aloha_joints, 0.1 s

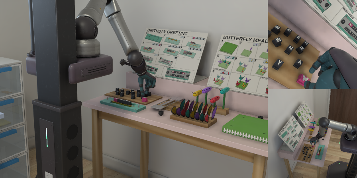R joints -26 66 -33 117 -27 -41 48, 502 -14 59, 1 0 -100, 100 1 1, 9, tips 15 30 125, 16 64 125, 6 44 74, -10 40 66, -21 39 60. Torso joints 769. Base. Camera -1005 -1055 589, 77 57 -27, 60 -80 2
[-0.450, 1.143, -0.576, 2.047, -0.477, -0.714, 0.831, 0.10, 0.015, 0.030, 0.125, 0.016, 0.064, 0.125, 0.006, 0.044, 0.074, -0.010, 0.040, 0.066, -0.021, 0.039, 0.060, 0.769, 0.000, 0.000, 0.000]

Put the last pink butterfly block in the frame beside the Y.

[-0.446, 1.205, -0.562, 2.021, -0.433, -0.740, 0.816, 0.07, 0.015, 0.033, 0.125, 0.015, 0.062, 0.125, 0.006, 0.044, 0.074, -0.010, 0.040, 0.066, -0.021, 0.039, 0.060, 0.769, 0.000, 0.000, 0.000]
